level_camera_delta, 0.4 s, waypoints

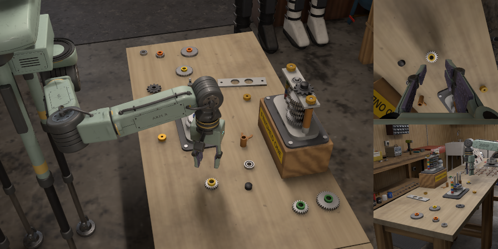R 20 954 885, -1 100 1, -94 -1 33, 42. Base. Camera 1054, -3 68 74, 100 4 0

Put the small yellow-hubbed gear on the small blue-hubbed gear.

R511545487499501499500 B500500500
